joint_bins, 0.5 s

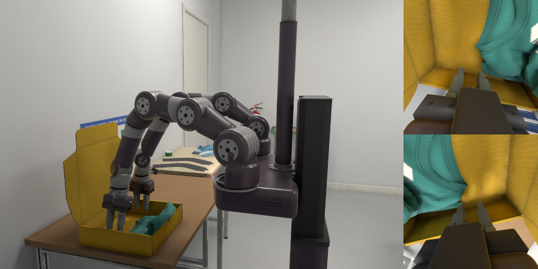R joints -15 53 24 74 -18 25 -59, 523 -100 61, 11 -11 -99, 99 0 11, 32. L joints -13 58 13 84 -20 22 -57, 519 110 62, 11 11 -99, -99 -1 -11, 32. Torso joints 764. Base. Camera -90 1014 580, 29 -94 -16, -96 -29 0

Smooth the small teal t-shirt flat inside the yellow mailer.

131 116 133 147 145 127 109 108 130 116 133 148 145 124 111 109 128 128 128 128
